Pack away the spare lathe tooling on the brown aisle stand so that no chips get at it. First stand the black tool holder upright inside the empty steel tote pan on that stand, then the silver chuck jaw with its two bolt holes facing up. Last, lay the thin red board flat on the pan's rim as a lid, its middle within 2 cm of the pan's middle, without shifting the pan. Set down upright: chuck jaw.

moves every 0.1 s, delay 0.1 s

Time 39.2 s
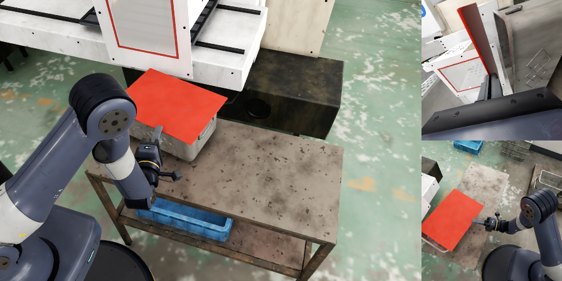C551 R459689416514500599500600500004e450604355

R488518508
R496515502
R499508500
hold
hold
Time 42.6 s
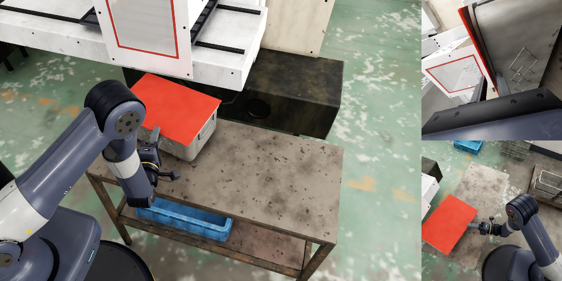C551 R457701422512500599500600500024e451616365

R498500484
R497496474
R496491468
R496484468
R496477471
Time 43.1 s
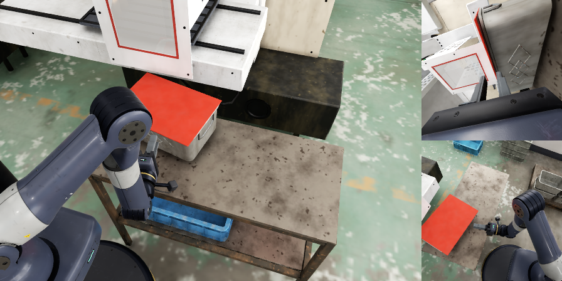C551 R455699410512500599500600500024e455615359

R497477475
R497480480
R498486487
R499494494
hold
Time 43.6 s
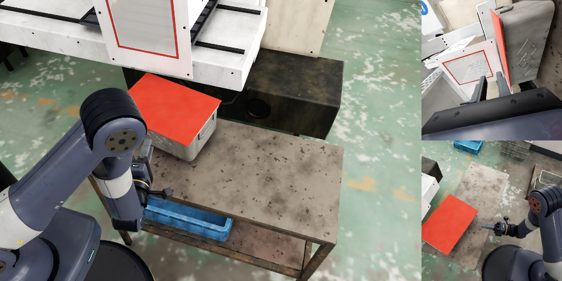C551 R454689400512500599500600500024e456605347

hold
hold
hold
hold
hold
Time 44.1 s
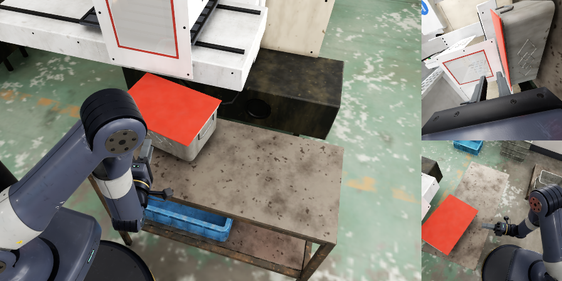C551 R454689400512500599500600500024e456605346

hold
hold
hold
hold
hold
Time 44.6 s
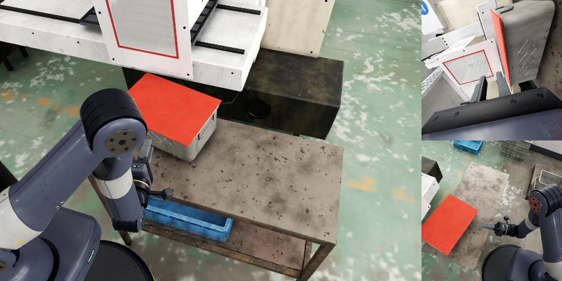C551 R454689400512500599500600500024e456605346

done
